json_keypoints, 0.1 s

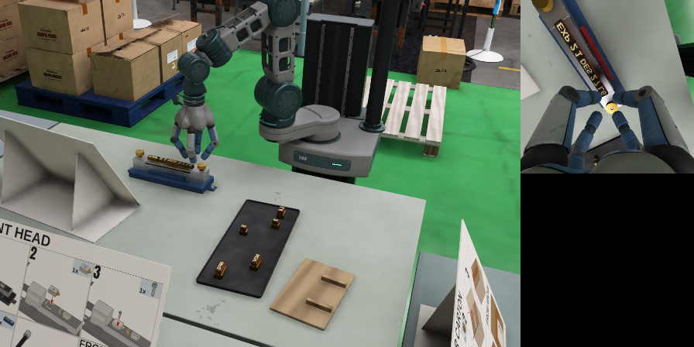R 387 -289 958, 0 -1 -100, -22 97 -1, 33, tips 0 -26 158, 26 0 157, 0 26 157, -26 0 157. Base. Camera 1657 306 1703, -83 -26 -50, -32 95 4
{"arm": {"points": [387.4, -287.6, 1077.5, 393.4, -314.7, 957.8, 381.5, -262.9, 957.3], "thumb": [0.0, -26.3, 157.5], "index": [25.9, 0.0, 157.2], "middle": [0.0, 25.9, 157.4], "ring": [-26.0, 0.0, 157.1]}, "base": [0.0, 0.0, 0.000]}

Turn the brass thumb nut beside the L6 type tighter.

{"arm": {"points": [388.2, -273.1, 1072.5, 400.0, -297.4, 952.5, 375.9, -249.7, 952.4], "thumb": [0.0, -26.0, 157.2], "index": [25.9, 0.0, 157.3], "middle": [0.0, 25.7, 157.2], "ring": [-26.4, 0.0, 157.3]}}
